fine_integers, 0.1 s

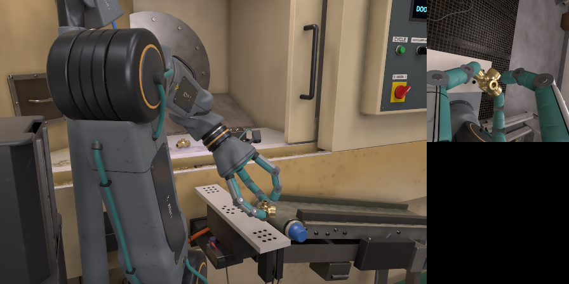R 274 17 979, 50 -44 -75, -30 -90 33, 41, tips 0 -37 147, 11 7 140, -30 19 147. Camera -68 -499 1238, 38 90 -22, 92 -39 0
27438,1712,97878,25871,-2690,8069,4121,0,-3675,14672,1106,717,14009,-3016,1945,14708

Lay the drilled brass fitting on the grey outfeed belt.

28486,2419,99568,25823,-2680,8085,2733,0,-1777,14104,1200,775,14050,-1605,-249,13906
